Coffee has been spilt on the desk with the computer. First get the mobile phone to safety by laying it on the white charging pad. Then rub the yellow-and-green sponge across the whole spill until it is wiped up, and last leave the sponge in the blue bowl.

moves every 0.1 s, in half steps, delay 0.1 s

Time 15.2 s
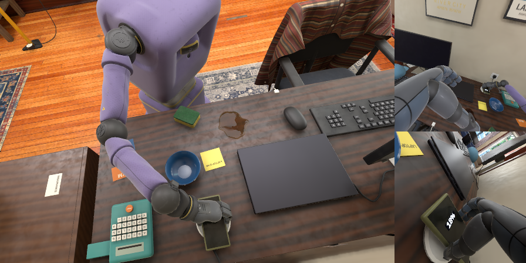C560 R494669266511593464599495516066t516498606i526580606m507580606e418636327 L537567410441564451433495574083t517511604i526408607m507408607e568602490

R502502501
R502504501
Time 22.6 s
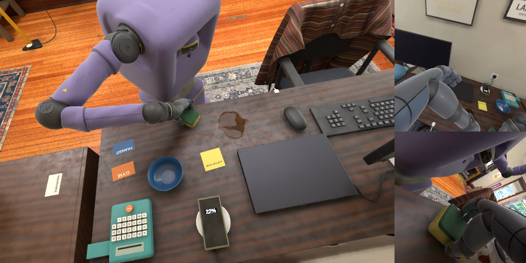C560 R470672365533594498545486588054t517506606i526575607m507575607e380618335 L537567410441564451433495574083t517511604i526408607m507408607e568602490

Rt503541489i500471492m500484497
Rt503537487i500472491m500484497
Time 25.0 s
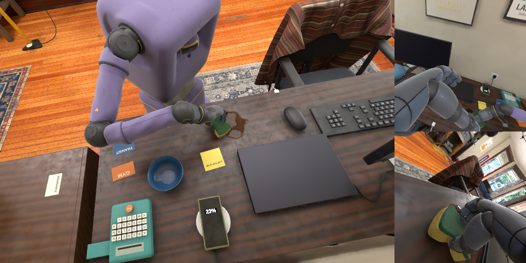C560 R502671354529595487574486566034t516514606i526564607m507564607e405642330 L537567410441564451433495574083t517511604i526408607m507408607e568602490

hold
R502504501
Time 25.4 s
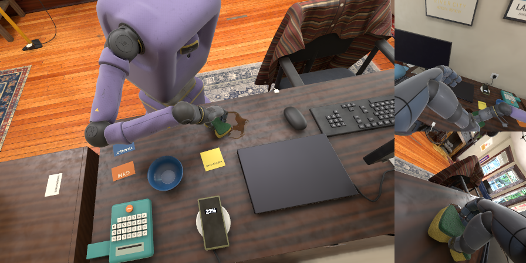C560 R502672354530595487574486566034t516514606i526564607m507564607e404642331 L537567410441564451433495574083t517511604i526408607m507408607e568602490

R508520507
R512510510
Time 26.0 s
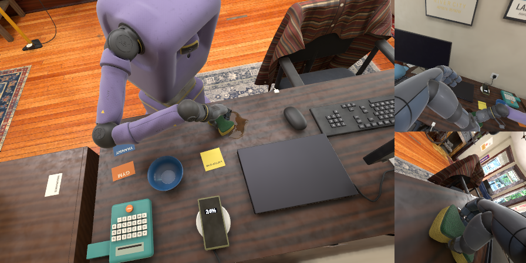C560 R507673358530595487574486566035t516513606i526563607m507563607e409645331 L537567410441564451433495574083t517511604i526408607m507408607e568602490

R546506542
R547506540
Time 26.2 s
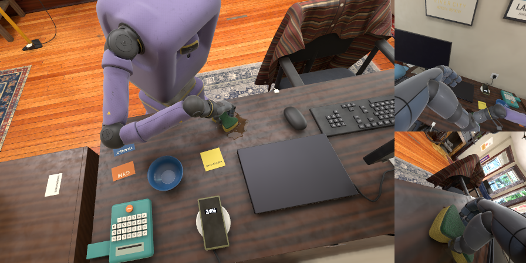C560 R512673363530595487574486566035t516513606i526563607m507563607e417649332 L537567410441564451433495574083t517511604i526408607m507408607e568602490

R547506537
R548506533
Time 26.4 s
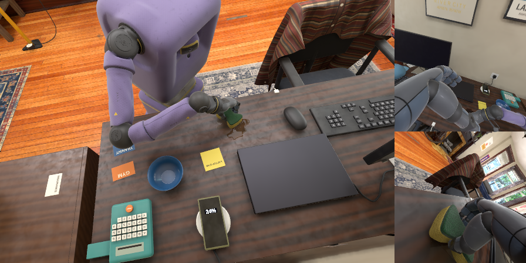C560 R516673366530595487574486566035t516513606i526563607m507563607e420650333 L537567410441564451433495574083t517511604i526408607m507408607e568602490

R549506510
R550506485
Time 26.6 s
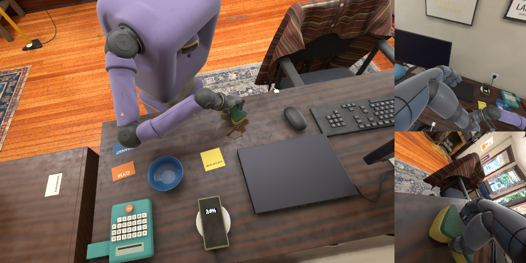C560 R522673368530595487574486566035t516513606i526563607m507563607e429653334 L537567410441564451433495574083t517511604i526408607m507408607e568602490

R549506468
R544508461
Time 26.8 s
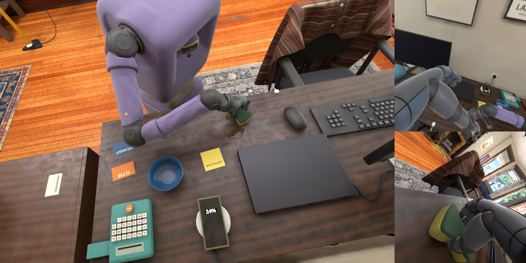C560 R527673365530595487574486566035t516513606i526563607m507563607e432653335 L537567410441564451433495574083t517511604i526408607m507408607e568602490

R522508456
R498506451
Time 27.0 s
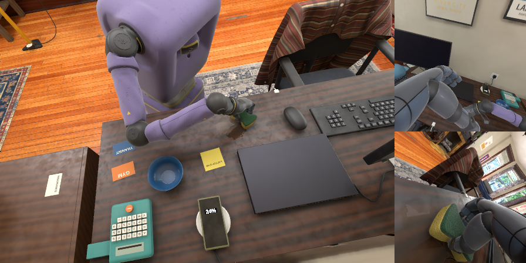C560 R530673361530595487573486566035t516513606i526564607m507564607e434652335 L537567410441564451433495574083t517511604i526408607m507408607e568602490

R478506452
R464508456
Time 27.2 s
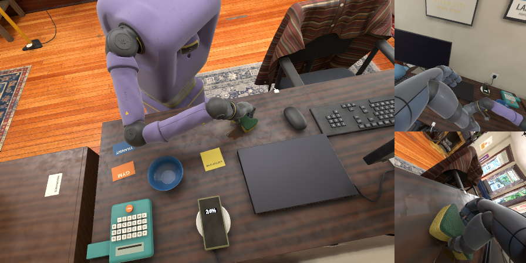C560 R527673356530595487573486566035t516514606i526564607m507564607e430651334 L537567410441564451433495574083t517511604i526408607m507408607e568602490

R460508458499500502500
R459508459
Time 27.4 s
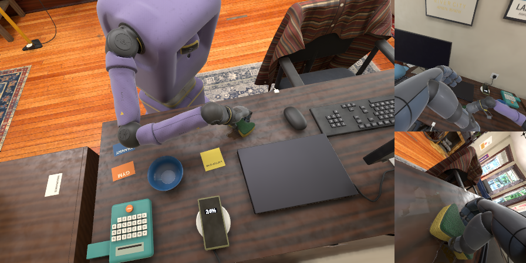C560 R524673353530594487573486566035t516514606i526564607m507564607e428650333 L537567410441564451433495574083t517511604i526408607m507408607e568602490

R462506462
R462508465
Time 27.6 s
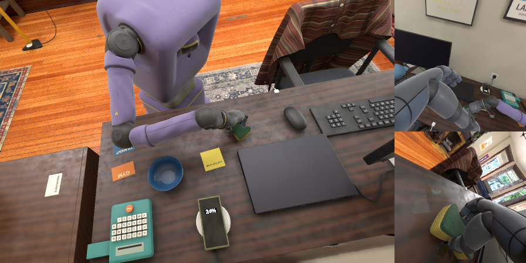C560 R518673348530594487573486566035t516514606i526564607m507564607e420648332 L537567410441564451433495574083t517511604i526408607m507408607e568602490

R468508470
R477508478
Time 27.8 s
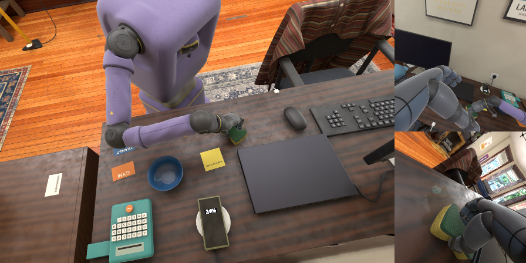C560 R515673344530594487573486566035t516514606i526564607m507564607e416647331 L537567410441564451433495574083t517511604i526408607m507408607e568602490

R488508487
hold
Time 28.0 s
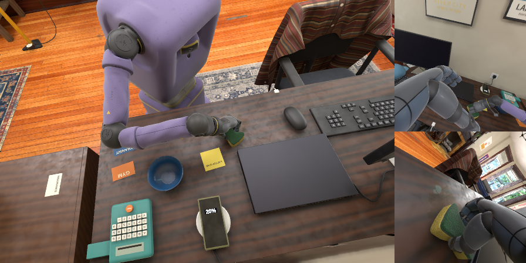C560 R513673343530594487573486566035t516514606i526564607m507564607e415647331 L537567410441564451433495574083t517511604i526408607m507408607e568602490

hold
hold
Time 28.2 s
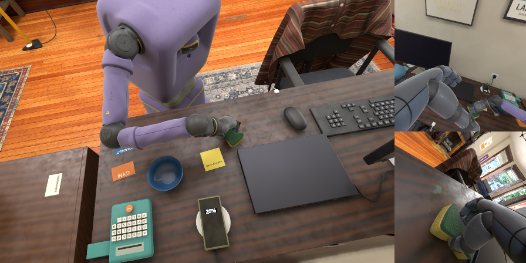C560 R513673343530594487573486566035t516514606i526564607m507564607e414646331 L537567410441564451433495574083t517511604i526408607m507408607e568602490

R502506501
R501506508
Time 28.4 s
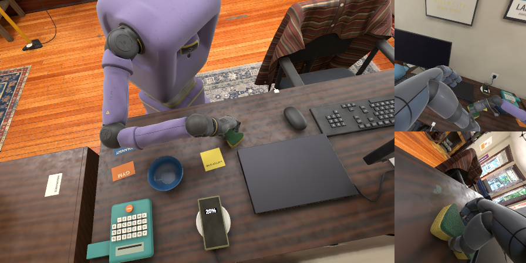C560 R513673343530594487573486566035t516514606i526564607m507564607e415646331 L537567410441564451433495574083t517511604i526408607m507408607e568602490

R500508518
R499508528
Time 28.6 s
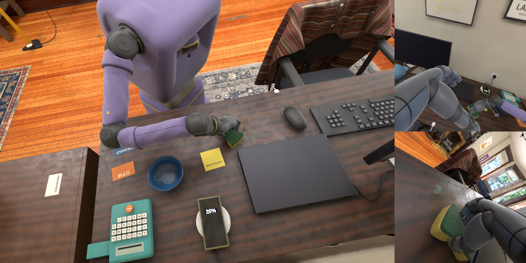C560 R513673344530594486574486566035t515514606i526564607m507564607e414647331 L537567410441564451433495574083t517511604i526408607m507408607e568602490

R500508540
R501506551
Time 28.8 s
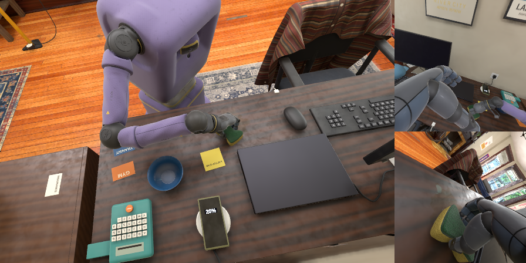C560 R513673348530594486574486566035t515513606i526564607m507564607e414647331 L537567410441564451433495574083t517511604i526408607m507408607e568602490

R502506557
R502508559
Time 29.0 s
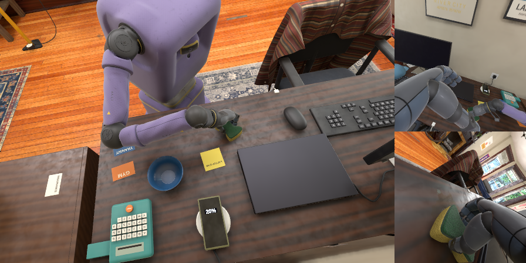C560 R513673353530594486574486566035t515513606i526564607m507564607e415648332 L537567410441564451433495574083t517511604i526408607m507408607e568602490

R500508558
R499506560
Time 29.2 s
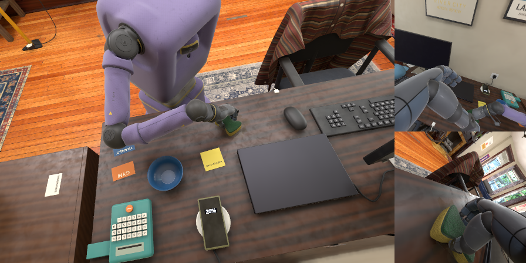C560 R512673359530594486574486566035t515513606i526564607m507564607e416649332 L537567410441564451433495574083t517511604i526408607m507408607e568602490

R494506553
R484508534
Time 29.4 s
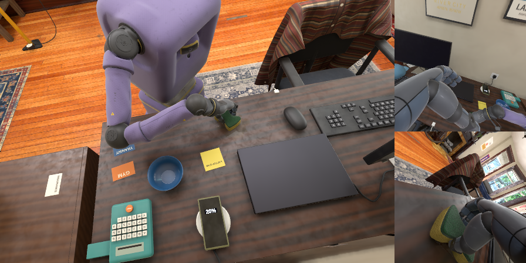C560 R512673365530594486574486566035t515513606i526564607m507564607e417651333 L537567410441564451433495574083t517511604i526408607m507408607e568602490

R472508511
R465506486
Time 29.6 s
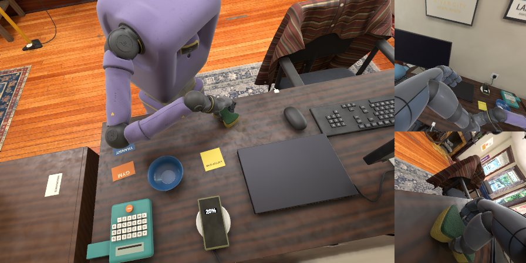C560 R509673366530594486574486566035t515513606i526564607m507564607e415650333 L537567410441564451433495574083t517511604i526408607m507408607e568602490

R462508470
R465508464
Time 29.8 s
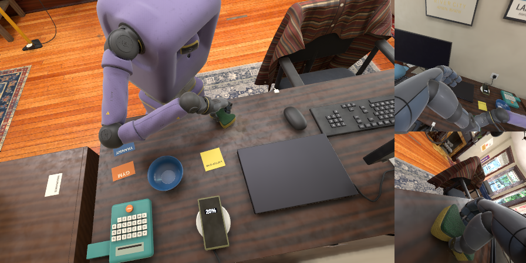C560 R505673363530594487573486566035t515514606i526564607m507564607e409647332 L537567410441564451433495574083t517511604i526408607m507408607e568602490

R469508468
R477506475
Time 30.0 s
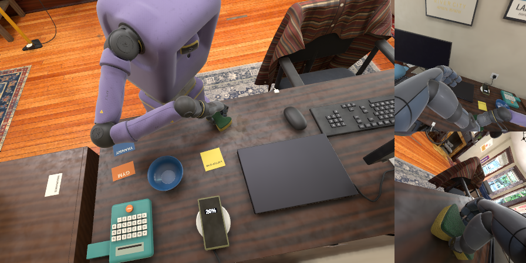C560 R501673360530594487573486566035t515514606i526565607m507565607e404645332 L537567410441564451433495574083t517511604i526408607m507408607e568602490

R486506483
R492508491
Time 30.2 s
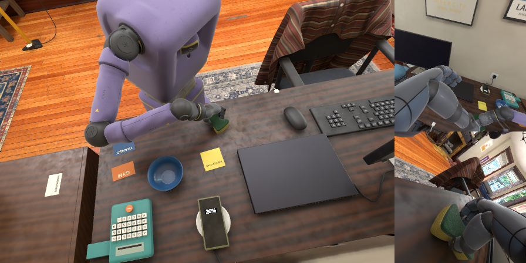C560 R500673358530594487573486567035t515514606i526565607m507565607e403643332 L537567410441564451433495574083t517511604i526408607m507408607e568602490

hold
hold
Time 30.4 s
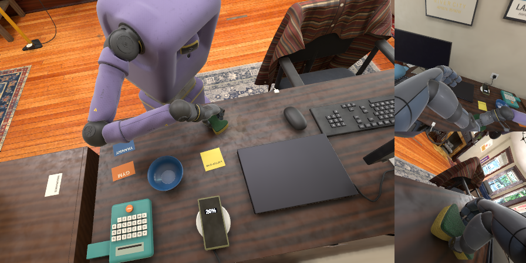C560 R499673358530594487573486566035t515514606i526565607m507565607e401643332 L537567410441564451433495574083t517511604i526408607m507408607e568602490

hold
R497490492
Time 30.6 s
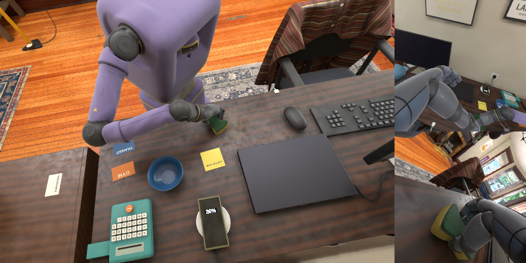C560 R499673358530594487573486566035t515514606i526565607m507565607e401643332 L537567410441564451433495574083t517511604i526408607m507408607e568602490

R489470482
R482450474
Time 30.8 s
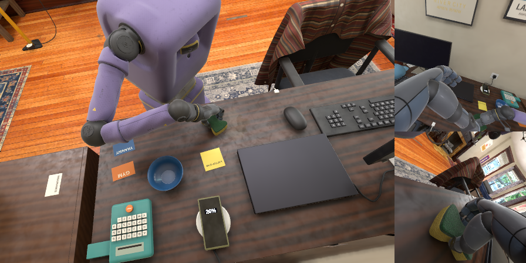C560 R497670356530594486574486566035t516514606i526564607m507564607e400640331 L537567410441564451433494574083t517511604i526408607m507408607e568602490

R478436468
R471432457500504500500
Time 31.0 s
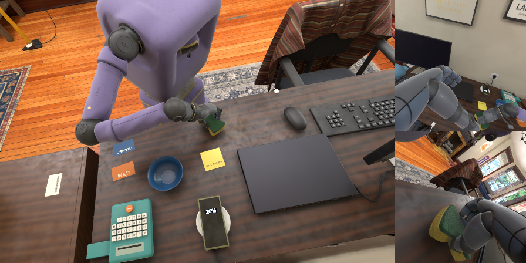C560 R495663352530594486573486566035t516514606i526564607m507564607e397635330 L537567410441564451433495574083t517511604i526408607m507408607e568602490

R462438446502510501500
R452456436502518501500
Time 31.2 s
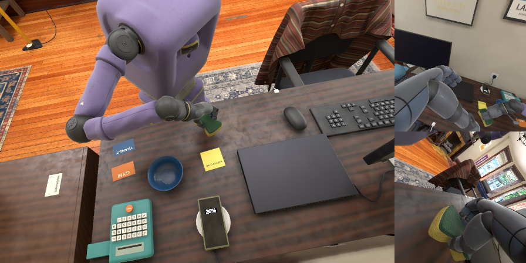C560 R490656346529595486576486564035t516514606i526564607m507564607e392629331 L537567410441564451433495574083t517511604i526408607m507408607e568602490

R446476428500524500500
R444490423500528500500
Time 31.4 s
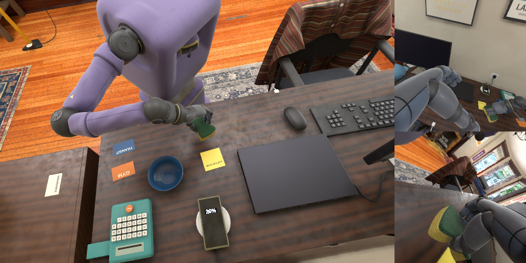C560 R485653340528595484580486559035t516514606i526564607m507564607e388625332 L537567410441564451433495574083t517511604i526408607m507408607e568602490

R444496423499530502500
R444498423499530502500
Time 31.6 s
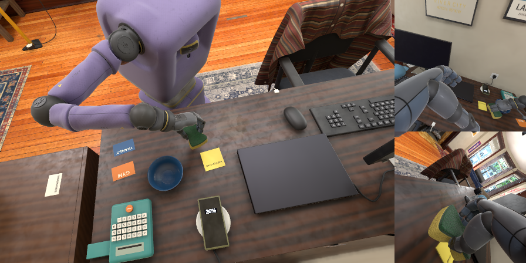C560 R478652332527595481586486550035t516514606i526564607m507564607e380614336 L537567410441564451433495574083t517511604i526408607m507408607e568602490

R443498422500530503500
R443498422500530503500
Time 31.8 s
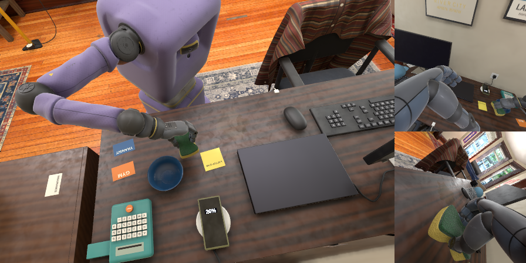C560 R469651321523595477592487537035t516514606i526564607m507564607e373601342 L537567410441564451433495574083t517511604i526408607m507408607e568602490

R446500425500528500500
R452510436500520500500
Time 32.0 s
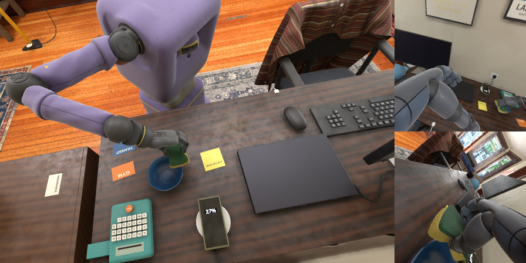C560 R463651312521595475595486527035t516514606i526564607m507564607e370597345 L537567410441564451433495574083t517511604i526408607m507408607e568602490

R462520446499514502500
R474524462
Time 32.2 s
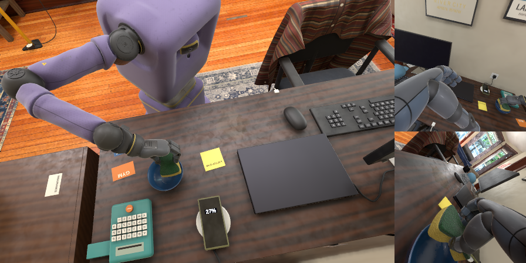C560 R458653306519595474597486522035t516514606i526564607m507564607e369597346 L537567410441564451433495574083t517511604i526408607m507408607e568602490

R485520477
R495512490
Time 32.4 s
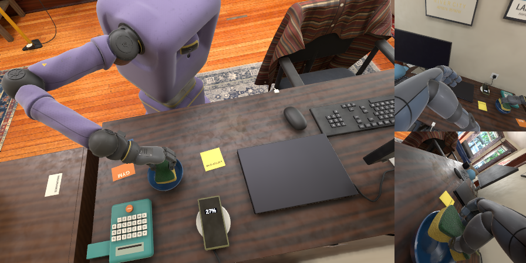C560 R455655303519595474597487521035t516514606i526564607m507564607e368598346 L537567410441564451433495574083t517511604i526408607m507408607e568602490

hold
hold
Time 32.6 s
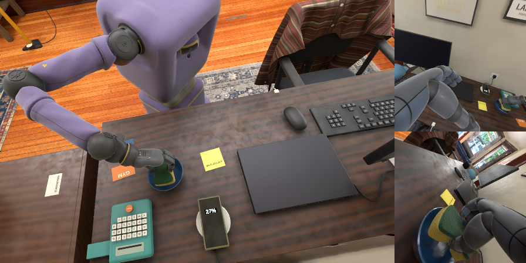C560 R455655303519595474597487521035t516514606i526564607m507564607e368599346 L537567410441564451433495574083t517511604i526408607m507408607e568602490

hold
hold
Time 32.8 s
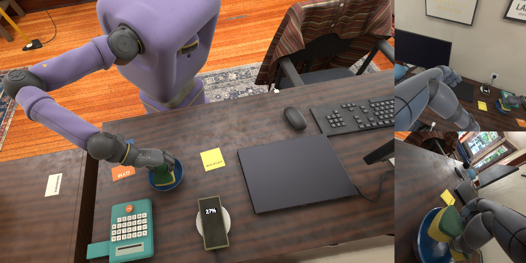C560 R455655303519595474597487521035t516514606i526564607m507564607e368598346 L537567410441564451433495574083t517511604i526408607m507408607e568602490

hold
R507500501
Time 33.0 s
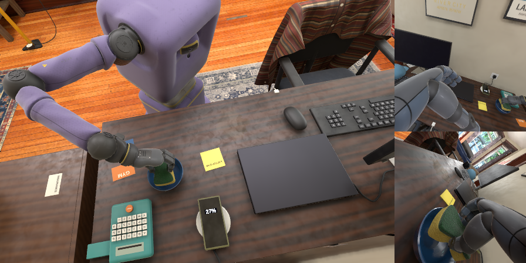C560 R455655303519595474597487521035t516514606i526564607m507564607e368598346 L537567410441564451433495574083t517511604i526408607m507408607e568602490

hold
R506502502
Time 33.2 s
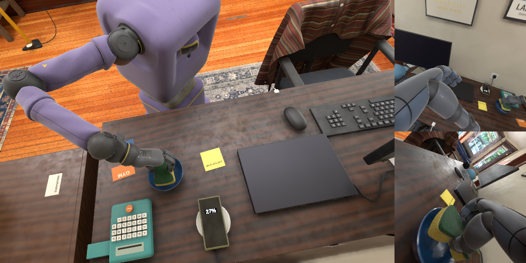C560 R455655303519595474597487521035t516514606i526564607m507564607e368599346 L537567410441564451433495574083t517511604i526408607m507408607e568602490

hold
hold
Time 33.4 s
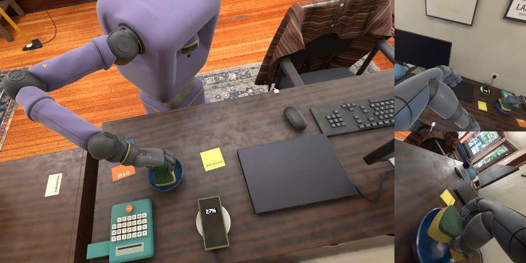C560 R455655303519595474597487521035t516514606i526564607m507564607e368599346 L537567410441564451433495574083t517511604i526408607m507408607e568602490

hold
R504516501
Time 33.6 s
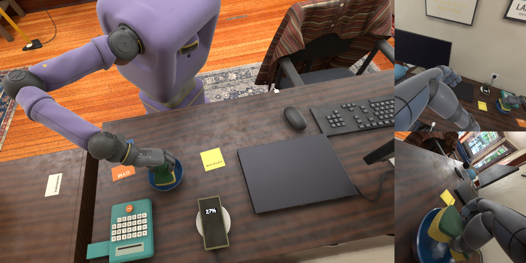C560 R455655303519595474597487521035t516514606i526564607m507564607e368599346 L537567410441564451433495574083t517511604i526408607m507408607e568602490

R504532501
R506540500
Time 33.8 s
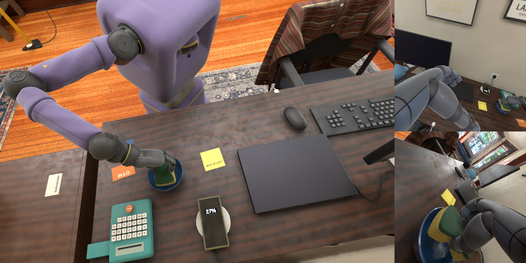C560 R455658303519595474597487521035t516514606i526564607m507564607e369599346 L537567410441564451433495574083t517511604i526408607m507408607e568602490

R507540501
R506534502
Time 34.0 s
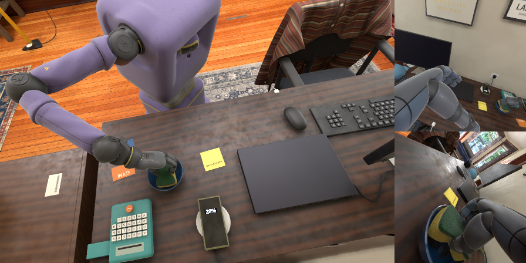C560 R456663303519595474597487521035t516514606i526564607m507564607e369601345 L537567410441564451433495574083t517511604i526408607m507408607e568602490

R504524501t501507500
R504514501t501501500i500501500m500502500
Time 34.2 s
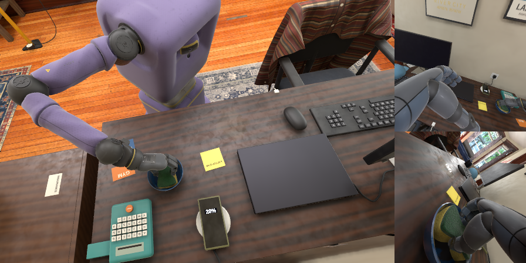C560 R456665303519595474597487521035t516513606i526564607m507564607e370602344 L537567410441564451433495574083t517511604i526408607m507408607e568602490

Rt501491501i500513501m500513501
Rt501484500i500519500m500519500
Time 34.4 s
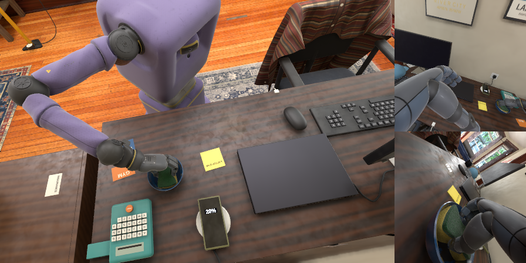C560 R456666303519595474597487521040t516511606i526566607m507566607e370602344 L537567410441564451433495574083t517511604i526408607m507408607e568602490

Rt501486499i500517499m500517499
Rt501490498i500511498m500511498
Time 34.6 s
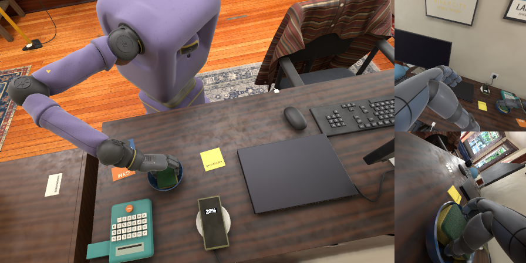C560 R456666303519595474597487521068t516498606i526582607m507582607e370602344 L537567410441564451433495574083t517511604i526408607m507408607e568602490

Rt501493498i500504499m500504499
Rt500498500m500501500
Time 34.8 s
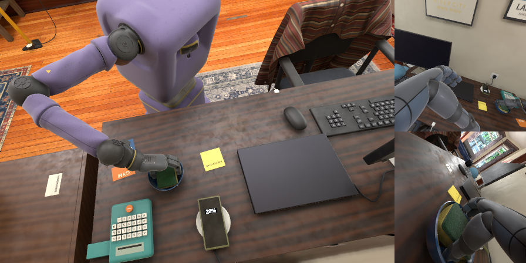C560 R456666303519595474597487521075t517495605i526585606m507585606e370602344 L537567410441564451433495574083t517511604i526408607m507408607e568602490

Rt499500500
Rt500501500
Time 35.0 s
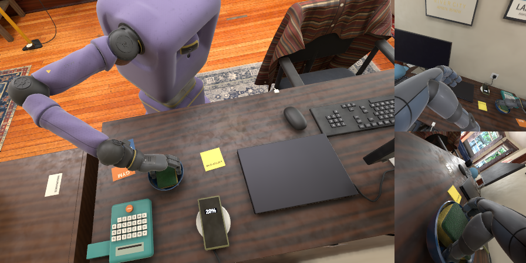C560 R456666303519595474597487521075t517494606i526585607m507585607e370602344 L537567410441564451433495574083t517511604i526408607m507408607e568602490

Rt500501500
R504500501
